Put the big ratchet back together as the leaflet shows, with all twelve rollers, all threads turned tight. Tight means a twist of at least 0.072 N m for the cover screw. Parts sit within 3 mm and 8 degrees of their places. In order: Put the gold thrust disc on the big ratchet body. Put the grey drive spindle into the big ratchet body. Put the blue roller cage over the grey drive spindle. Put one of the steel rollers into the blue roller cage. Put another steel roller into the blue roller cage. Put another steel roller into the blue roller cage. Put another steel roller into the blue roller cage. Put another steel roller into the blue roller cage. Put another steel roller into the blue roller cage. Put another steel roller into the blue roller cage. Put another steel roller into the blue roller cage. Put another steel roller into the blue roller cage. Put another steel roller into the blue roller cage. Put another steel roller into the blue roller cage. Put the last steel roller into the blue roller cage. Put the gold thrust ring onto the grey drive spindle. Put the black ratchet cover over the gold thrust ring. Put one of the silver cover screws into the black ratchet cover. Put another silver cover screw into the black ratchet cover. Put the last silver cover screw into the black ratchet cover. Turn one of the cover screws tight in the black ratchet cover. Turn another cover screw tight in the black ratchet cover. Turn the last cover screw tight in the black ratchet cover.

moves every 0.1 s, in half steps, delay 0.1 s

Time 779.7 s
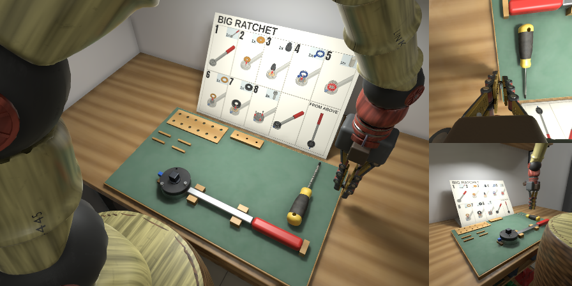C549 R562645340499600498417501556007e501497309

R372496454494498507500
R372496454494496507500
R373496456493496505500
R373498456493496505500
R375496457493498505500
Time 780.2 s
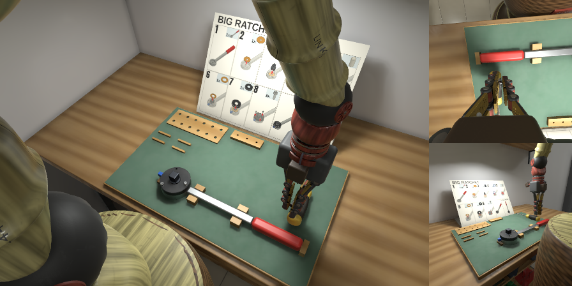C549 R530645329496600493416501554007e484489303

R380500457496498506500
R392504461496498506500
R422518471
R453534484497498503500
R480544493
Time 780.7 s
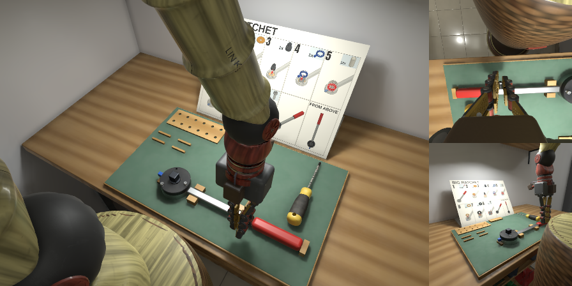C549 R503646319494599489415501552007e471485299

R495542498
R499526498
hold
hold
hold
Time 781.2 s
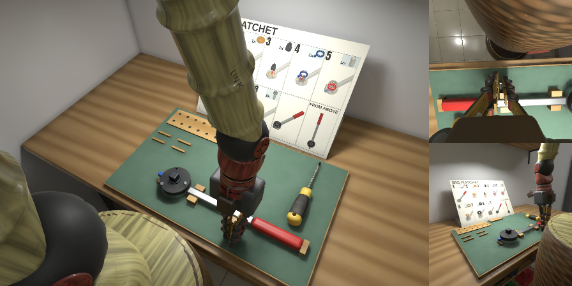C549 R501655319493599488414500552007e476489304

hold
hold
hold
R501498497
R503498497
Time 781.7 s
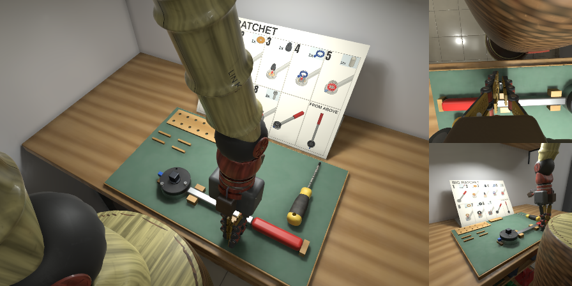C549 R500655319493599488414500552007e476489303

hold
hold
hold
R501500504
R506500509500502500500
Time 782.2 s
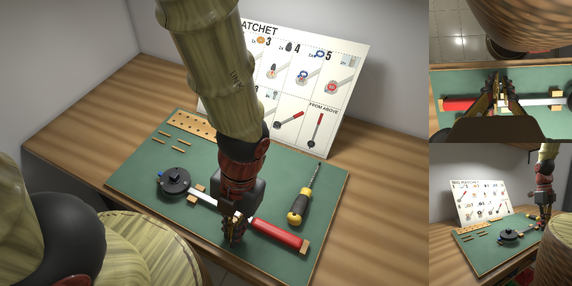C549 R501655318493599488415500552007e477489303

R506496509502502499500
R503492503504500499500
R500490500507500497500
R503488501507500495500
R504486505507500495500
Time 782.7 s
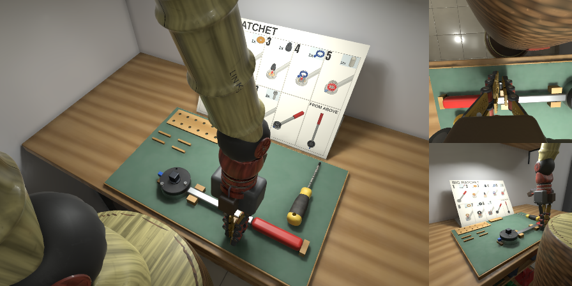C549 R502654320494599491415500553007e476489303

R505486507507500495500
R506486510509500494500
R510486513510500494500
R513488516512500493500
R513492516512500493500
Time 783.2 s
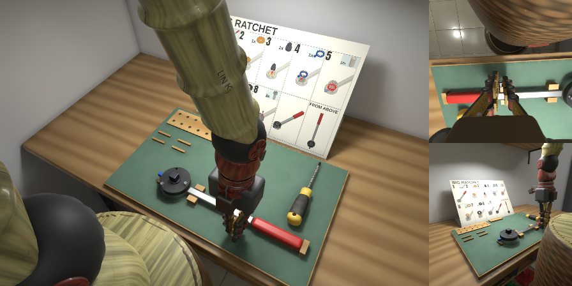C549 R502652321497600496415500553008e473487300

R511496513
hold
R502498499
R498494494
R494484490
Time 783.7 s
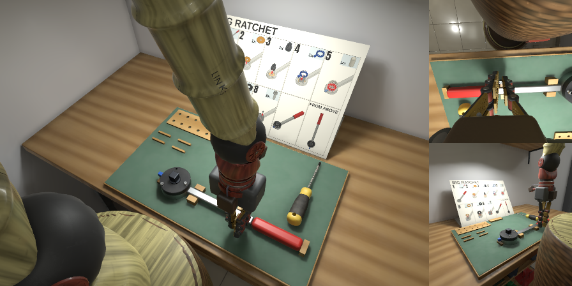C549 R503651322499600500415500552007e471486298

R490474487
R491468488
R494470491
R499480496
hold
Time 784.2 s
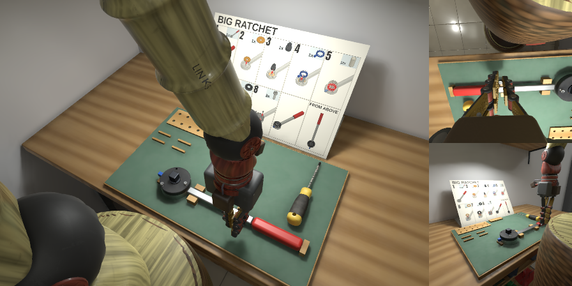C549 R502645320500600500415500553007e465483293

hold
hold
hold
hold
R493486505500490500500
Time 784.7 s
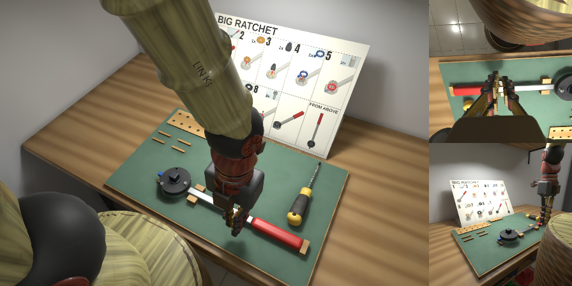C549 R502645321500600500415500553007e465483293

R485476517500476500500
R473474530500450500500
R464484540499428503500
R461490548499414503500
R458492551499412503500
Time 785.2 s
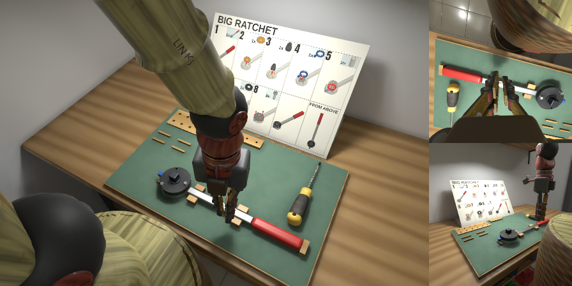C549 R496641327500600498401501517007e460481292

R458492551499410503500
R457492549499410503500
R457492549501412502500
R456492552501412502500
R456492552501412502500
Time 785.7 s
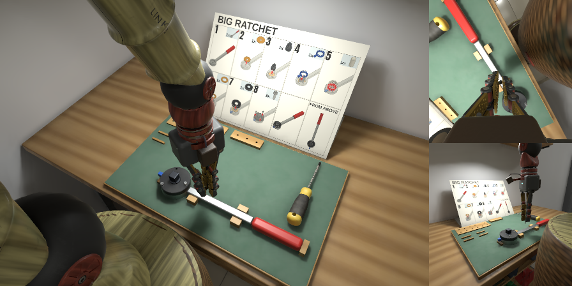C549 R486640340502600497417500444007e457481296

R458492551501412502500
R458492551500412500500
R458492551500410500500
R458492551500410500500
R460494550501412502500
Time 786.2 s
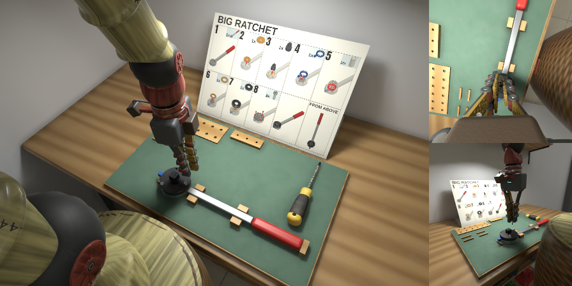C549 R475638354506600498480500402007e454481301

R465500542501422502500
R474510532501436502500
R484522519503460501500
R491530510
R496522501
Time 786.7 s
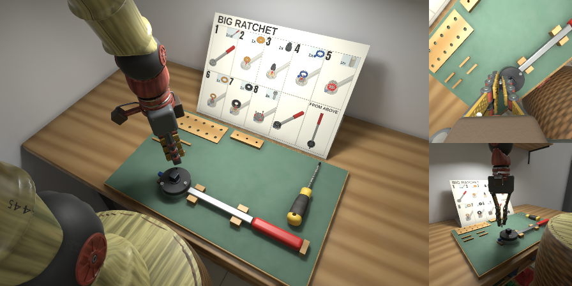C549 R468641363506600501533500405007e453482308

R499508498
hold
R500496496500500500500
hold
hold
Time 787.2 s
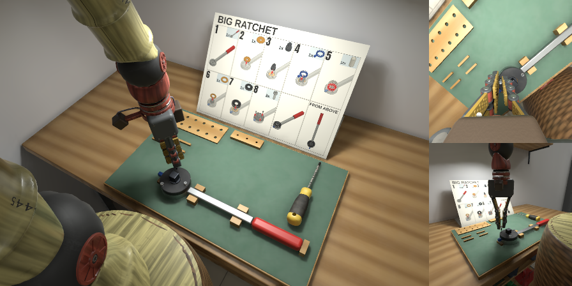C549 R467643363505600502533500405007e454483311

hold
R502500499
R502502499
hold
R501502497
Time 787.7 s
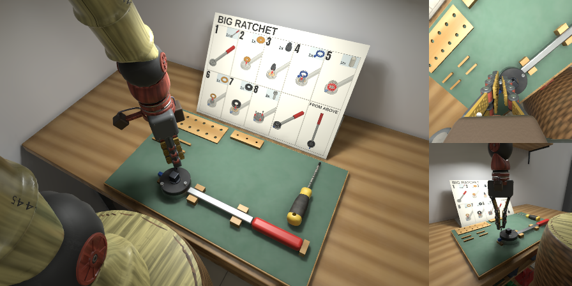C549 R467644363505600502533500405007e454484311

R501502497
R500506496
R501506497
R500506496
R501502497
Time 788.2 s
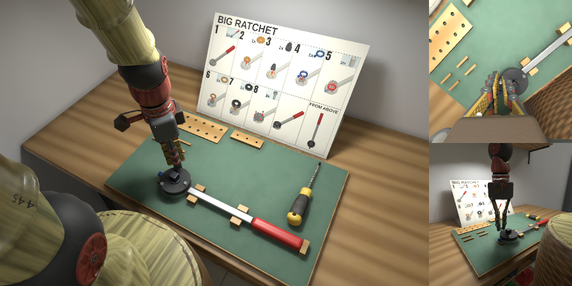C549 R468645363505600502533500405007e454485313

hold
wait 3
R501502497
R501506497
R499508498
R499506498
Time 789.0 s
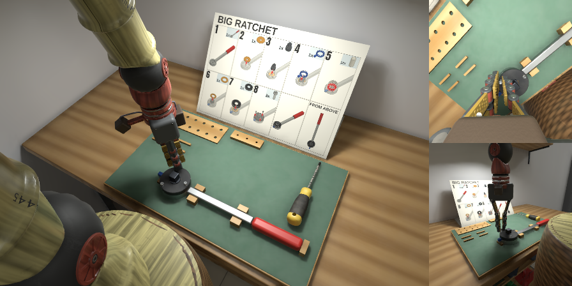C549 R468647363505600502533500405007e454485314

hold
R501500497500500500510
R501498497500500500508
hold
hold
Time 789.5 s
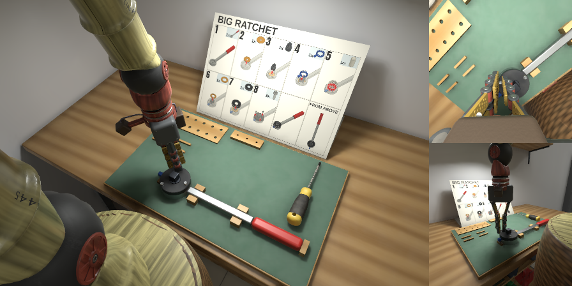C549 R467648363506600502533500406008e454486316

hold
hold
hold
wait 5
R502496499498468505500
R503494501495434509500
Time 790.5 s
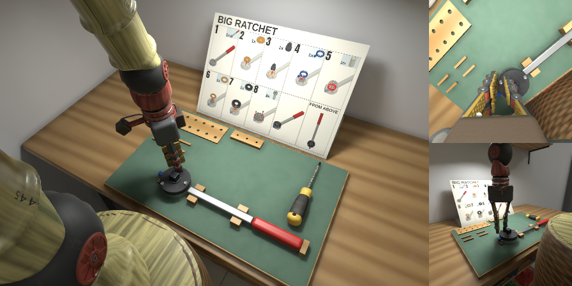C549 R467648363506600502533500406016e454486315

R503494503496410510500
R499496503498398505500
R496496501499390503500
R494496500500388500500
R496498500500388500500
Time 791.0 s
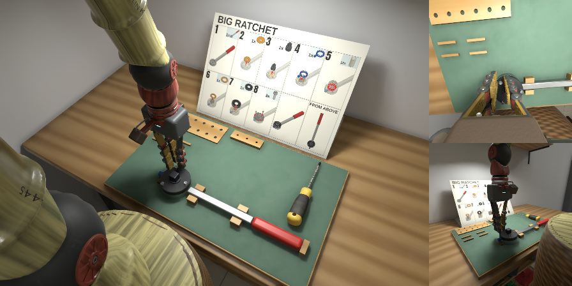C549 R467648364500600500588500453016e456486317

R495498498500388500500
R497498497500406500500
R497496497501448502500
hold
R501496497500498500500
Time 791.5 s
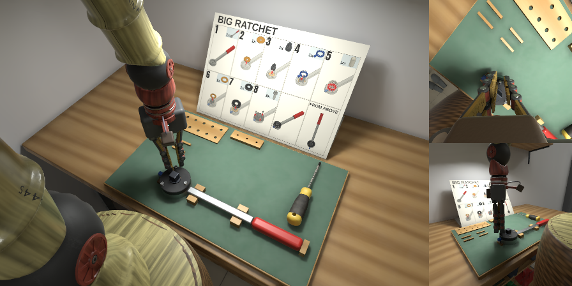C549 R466648365500600500595500531015e456486318

hold
hold
hold
R499498496
R499500496
hold
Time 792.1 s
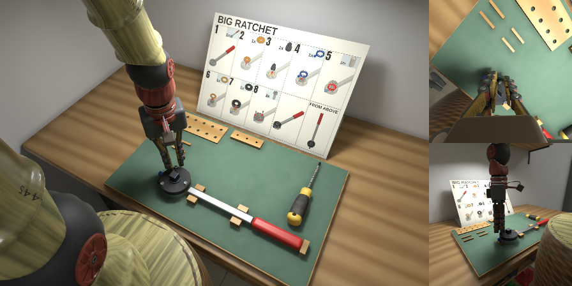C549 R466648365500600500595500532016e456486318

R501500497500500500485
hold
hold
hold
hold
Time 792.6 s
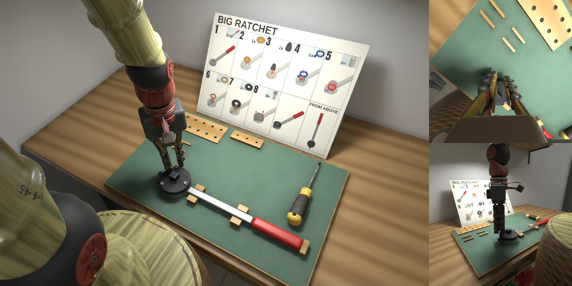C549 R466648365500600500595500532015e456486318

hold
hold
hold
hold
hold
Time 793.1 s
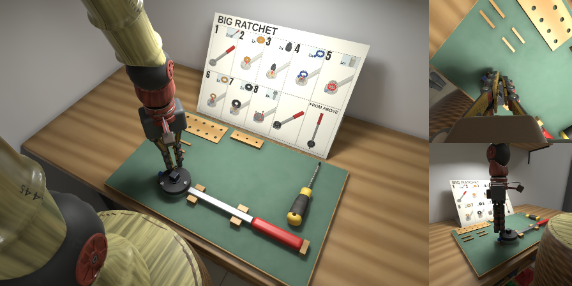C549 R466648365500600500595500532008e456486318

R501496497500508500500
R503496497500548500500
R506496498500592500500
R507496495500616500500
R507496495500622500500
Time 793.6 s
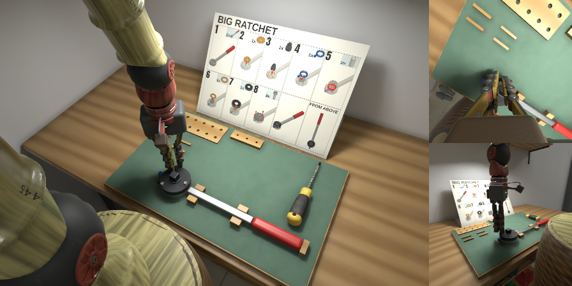C549 R467648365500600500600500502008e456486318

R506496493499622498500
R503496492499624498500
R503496490499624498500
R503496490500616500510
R500496494500574500506
